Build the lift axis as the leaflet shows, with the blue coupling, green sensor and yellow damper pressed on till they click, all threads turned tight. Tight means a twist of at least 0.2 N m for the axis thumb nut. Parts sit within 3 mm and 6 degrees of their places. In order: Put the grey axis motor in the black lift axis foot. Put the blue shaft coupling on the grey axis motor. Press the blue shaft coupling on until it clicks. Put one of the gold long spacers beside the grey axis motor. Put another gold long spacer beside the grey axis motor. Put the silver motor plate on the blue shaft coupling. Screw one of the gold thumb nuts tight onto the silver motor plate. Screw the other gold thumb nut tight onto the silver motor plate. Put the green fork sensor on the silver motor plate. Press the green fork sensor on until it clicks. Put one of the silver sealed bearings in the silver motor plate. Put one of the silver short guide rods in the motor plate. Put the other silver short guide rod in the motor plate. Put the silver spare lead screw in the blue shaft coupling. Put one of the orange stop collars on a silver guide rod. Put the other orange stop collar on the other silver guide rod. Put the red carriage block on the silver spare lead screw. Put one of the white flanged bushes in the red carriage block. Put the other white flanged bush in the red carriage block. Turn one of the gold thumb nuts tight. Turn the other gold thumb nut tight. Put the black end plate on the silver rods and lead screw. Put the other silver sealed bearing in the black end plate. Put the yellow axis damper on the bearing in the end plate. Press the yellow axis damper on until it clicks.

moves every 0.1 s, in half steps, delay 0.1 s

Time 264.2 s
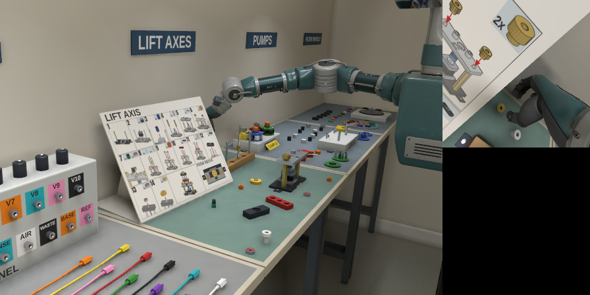C516 R489602630501600500406501534038t515520625i524573625m506573625r490540566l478539559e593538625

hold
R506520493
R508542491502498500500
R506560493
R503560497
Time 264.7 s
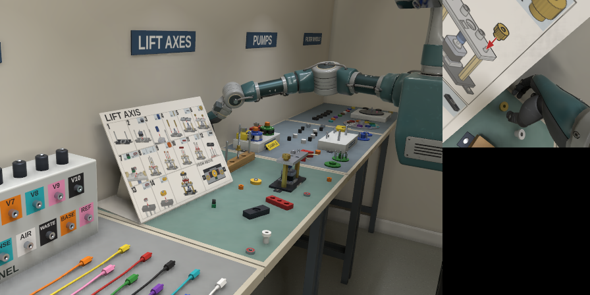C516 R489608630501600500406501534038t515520625i524573625m506573625r490540566l478539559e593540625

R503554497
R503540497
R503524497
R503514497
R500506498
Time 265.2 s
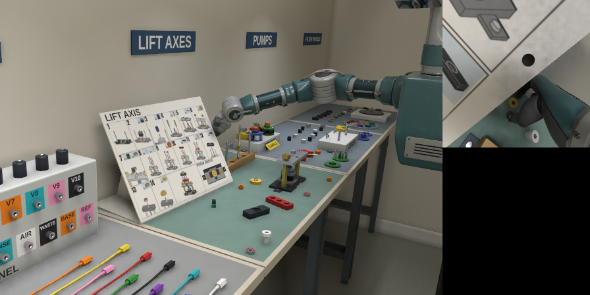C516 R489619629501600500406501533038t515520625i524573625m506573625r490540566l478539559e592546623

hold
R501498496
Rt500505500i500497500m500497500
Rt500507500i500495500m500495500
Ri500495500m500495500
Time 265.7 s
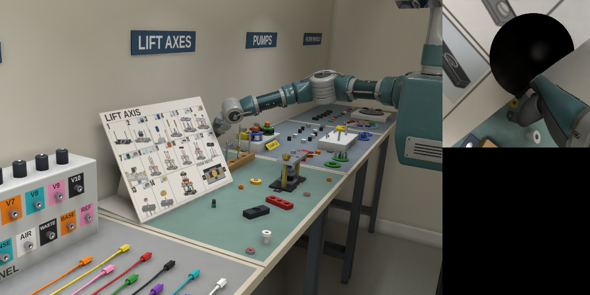C516 R489620629501600500406500533034t515522625i524572625m506572625r490540566l478539559e592547623

Rt500506500i500495500m500495500
Rt500505500i500495500m500495500
Rt500505500i500495500m500495500
Rt500501500i500494500m500495500
Rt500502500i500498500m500499500
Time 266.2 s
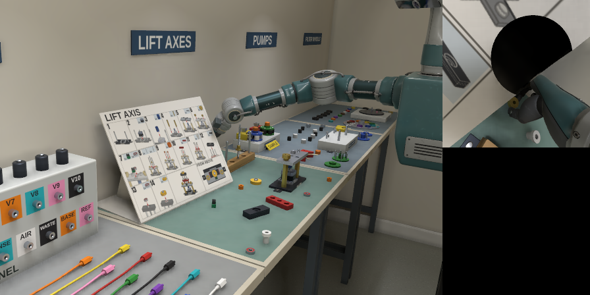C516 R489620629501600500406500533020t515529625i524565626m506564626r490540566l478539559e592547623

Rt501509498i499497499m500498499r500500499
Rt501516495i499495498m500496498r500500497l501500498
Rt502519494i498492497m499493497
Rr500500497l501501497
Ri498490497m499491497r500500497
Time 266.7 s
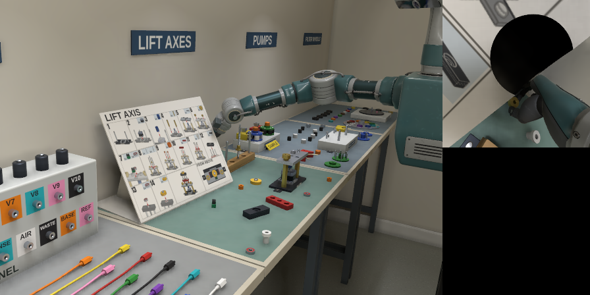C516 R489620629501600500406500533018t515532624i524565626m506564625r490540563l479539557e592547623

Rl501500498
Rr500500497l500500498
hold
R503490497t501516495m500493497r500501497l500500498
R505476497
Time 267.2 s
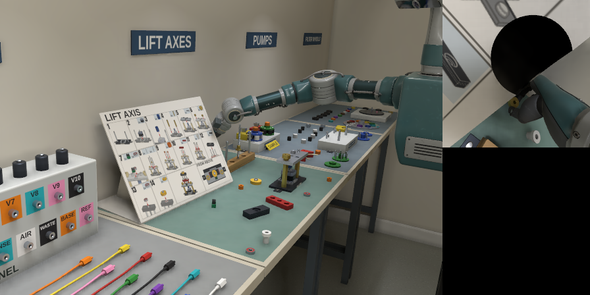C516 R489620629501600500406500533017t515531624i524564626m505563625r490540560l479540554e592547623

R513440497500504502500r500501498l500501498
R528408496500506502500
R552394495500506500500
R573406491500506498500t502515495r500501499l500501499e560424544
R588422488500506498500e574434547
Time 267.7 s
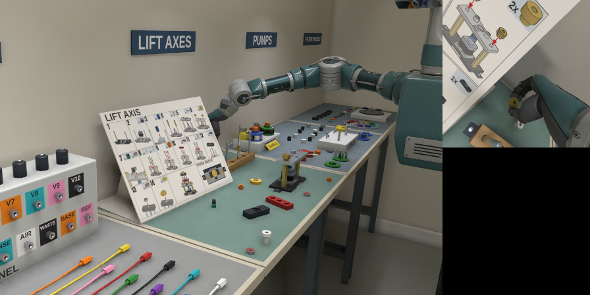C516 R497601629500600500407500537017t515531624i524564626m505563625r490541557l478541552e599536630

R598434482500508500500e577444543
R604444475498508500500r500501499
R604450465498506498500
R601460450500506498500
R595472439500506498500
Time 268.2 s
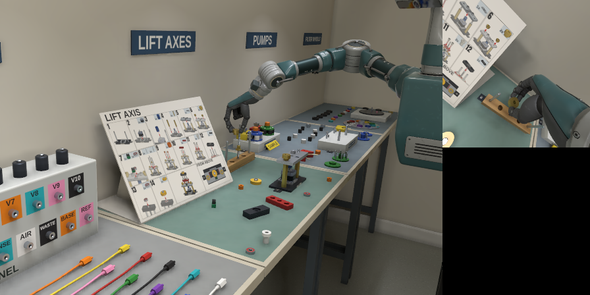C516 R522586623499600500410499543017t515531624i524564626m506563625r490542556l478542551e619521641

R577490445498506498500
R554500458
R527504477
R511502488500500498500
hold
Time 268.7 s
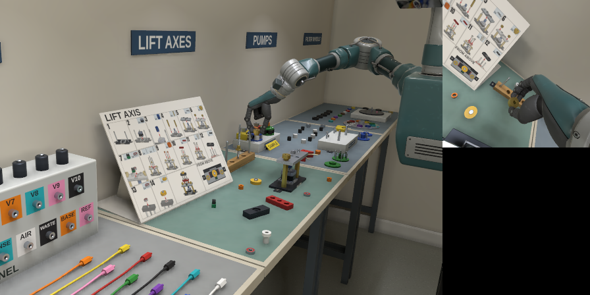C516 R536584613499600500411499546017t515531624i524564626m506563625r490542556l478542551e629518644

R501500496
hold
Rt500515496r499501500
hold
B500503496
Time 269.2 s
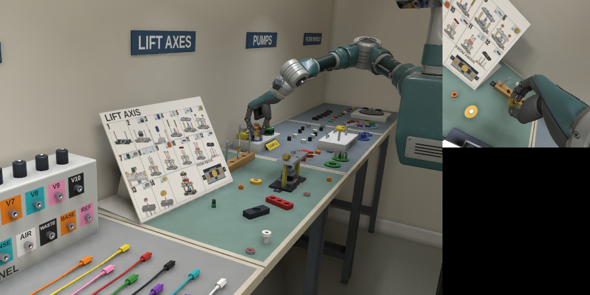C516 R536584613500600500411500546017t515531624i524564625m505563625r490543556l478542551e629518643

B500510485
B501522469
B503533453
B504543441
B504549432
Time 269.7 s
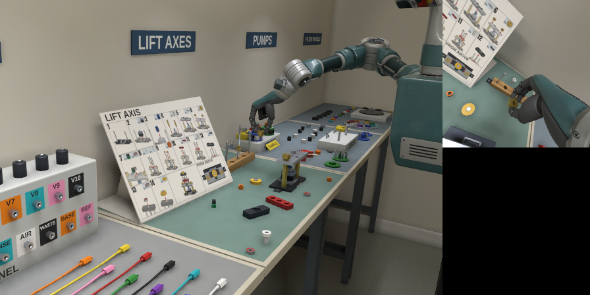C516 R540584616500600500416500554017t514531625i524563625m505563625r489543556l478542551e634518638

B505552427
B505552425
B505549429
B504544437
B504536448
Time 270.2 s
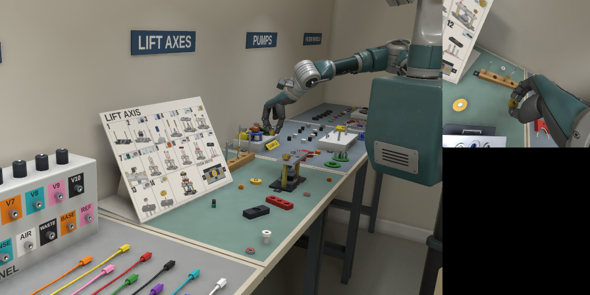C516 R552584619500600500434500575017t514531625i524563625m505563625r489543556l478542551e649518614

B502526462
B501514478
hold
hold
hold
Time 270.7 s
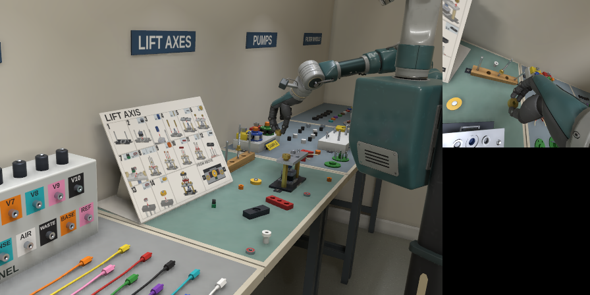C516 R556584620500600500440500580017t514531625i524563625m505563625r489543556l478542551e653518607

hold
hold
hold
hold
hold
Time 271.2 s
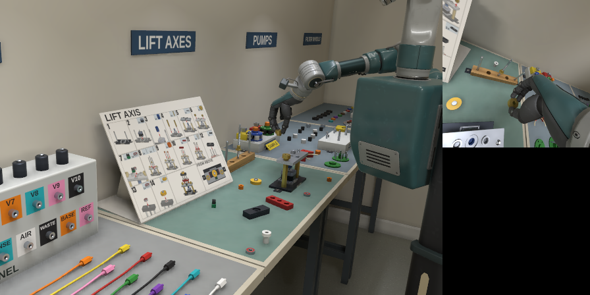C516 R556584620500600500440500580017t514531625i524563625m505563625r489543556l478542551e652518607

R517504486500510500500
R535512473500522500500
R557522457500538500500
R570526448500546498500
R564524451500542498500
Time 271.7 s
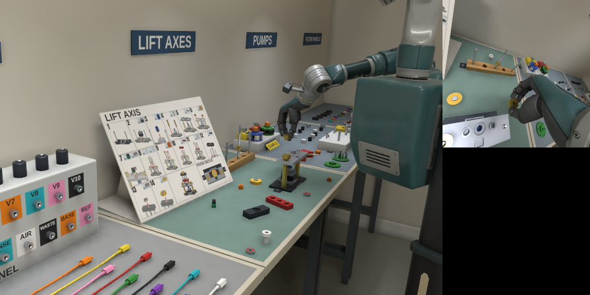C516 R564587614499600500456500590017t514531625i524563625m505563625r489543556l478542551e655519607

R547518464501532498500
R526510479
R508502490500506498500
hold
R500498498500500500500
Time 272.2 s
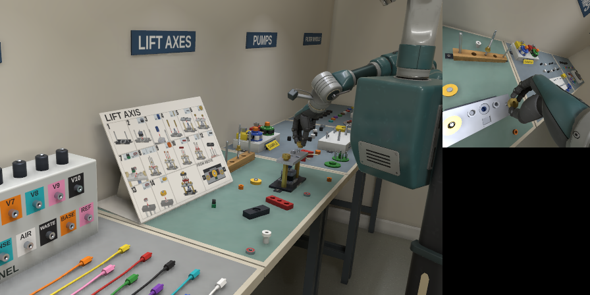C516 R573591608500600500474500597017t514531625i524563625m505563625r489543556l478542551e656520607

hold
hold
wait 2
R498500499
hold
hold
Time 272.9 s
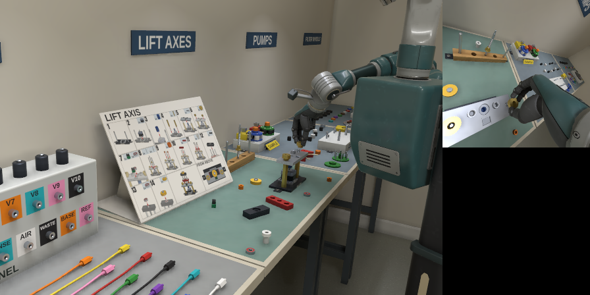C516 R572591609500600500474500596017t514531625i524563625m505563625r489543556l478542551e656520607

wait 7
R495500497502500500500
R493504496
R495508495
R499508496
R499508496
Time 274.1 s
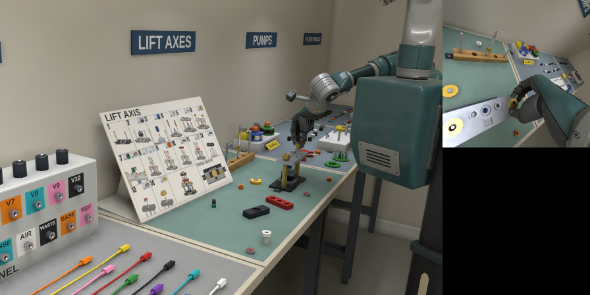C516 R572592609500600501474499596017t514531625i524563625m505563625r489543556l478542551e655520607

R499508496
R499510496
R500508498502500500500
R500498498500500500500
Rt502516496
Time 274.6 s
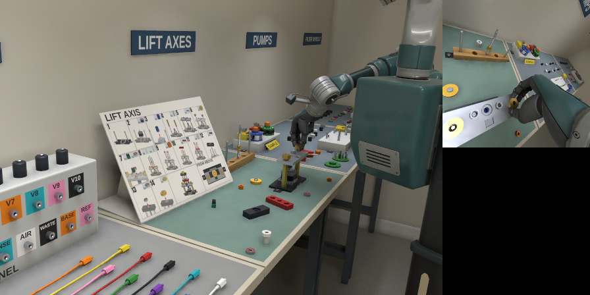C516 R571594608500600501474499596017t514531625i524563625m505563625r489543556l478542551e654521608

hold
hold
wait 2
R501500498501534498500
R500500498501572498500
R498502499501600498500
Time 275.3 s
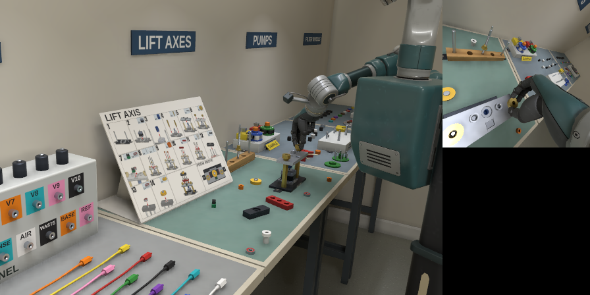C516 R572593608501600501489499599017t515531625i524563625m505563625r489543556l478542551e652521608

R500500500502612500500e405500499
R502500500500616498500e404472484
R502500500500618498500e412462478
R502500500501620498500e424470477
R502500500501620498500
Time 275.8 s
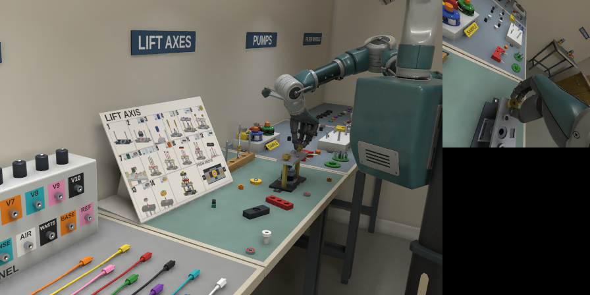C516 R571594609501600499577500564017t514530625i524563625m505563625r489543556l478542551e628517606

R502500500500618498500
R502500500500618500500e487528505
R502500500500618500500
R501500498500618500500t504517494i499493498m501494497
R503500497500618500500
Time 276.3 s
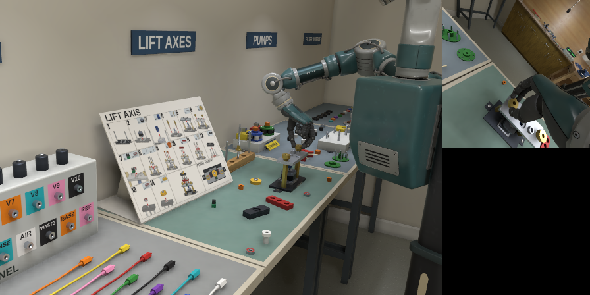C516 R571594609500600499594499465017t513530625i524562625m505563625r489543556l478542551e621520606

R503500497500620500500e548512513
R503498497500620500500e565516515
R503498497500620500500
R503498497498618500500
R503498497500618500500
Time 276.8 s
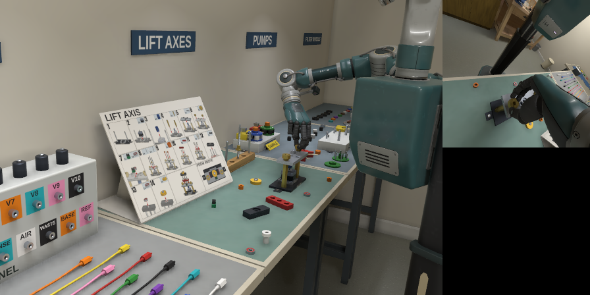C516 R572594609500600499517499401017t513530624i524562625m507564625r489543556l478542551e635524609

R501498496500620500500t505516496i498493498
R501498496500620502500e607484484
R503498495500616502500e600482478
R501498496500610502500e589490476
R501498494500574502500
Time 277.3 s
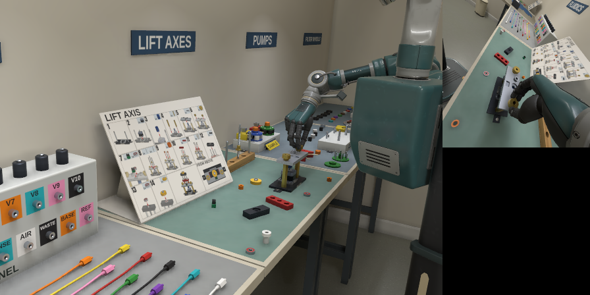C516 R572594609500600500424500435018t514531625i524563625m507564625r489543556l478542551e661521607

hold
R499498496
Rt506516495m499492497
Rt504513496i499493498m500494498
Rt501505499i500497499m500498499
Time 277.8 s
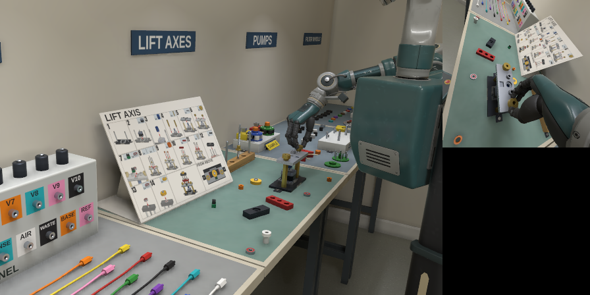C516 R572594609499600500411499454018t515531625i524563626m506564625r489543556l478542551e668520604

Rt499500500i500501500m501501500e504510501
R501496496500498500500t499499500m500502500
R501496496500492500500t500498500i499502500m500502500e503518503
R500498498502456500500t500498500i500502500m500502500e477528514
R500504500502414500500t500494500i500505500m500505500r500500501l500500501
